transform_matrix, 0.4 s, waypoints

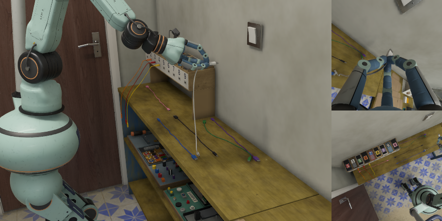R 463 -352 1133, 86 -26 -44, -7 -91 41, 0, tips 0 -7 147, 6 3 145, -7 6 147. Base. Camera -159 -1419 1460, 37 85 -37, 91 -42 -5
matrix: 0.510 -0.069 0.858 0.463 0.321 -0.910 -0.264 -0.352 0.798 0.409 -0.441 1.133; gripper: 0.000; thumb: 0.000 -0.007 0.147; index: 0.006 0.003 0.145; middle: -0.007 0.006 0.147
base: 0.000 0.000 0.000

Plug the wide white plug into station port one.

matrix: 0.449 0.034 0.893 0.463 0.386 -0.909 -0.159 -0.343 0.806 0.416 -0.421 1.190; thumb: 0.000 0.000 0.143; index: 0.001 0.001 0.142; middle: 0.001 0.000 0.142
